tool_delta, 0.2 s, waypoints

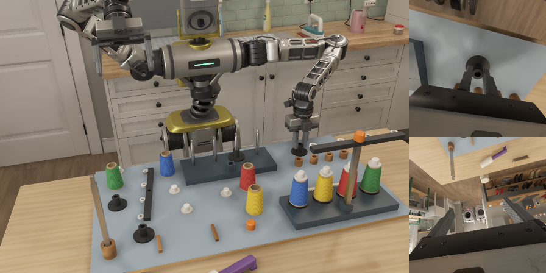R -204 294 861, 16 70 -70, 98 0 22, 110. L 321 725 1180, 0 100 -1, 98 0 22, 23. Base. Camera 1652, -2 50 87, 100 4 0

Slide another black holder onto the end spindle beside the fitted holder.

R500500500 L500500500500501500486 B500500500
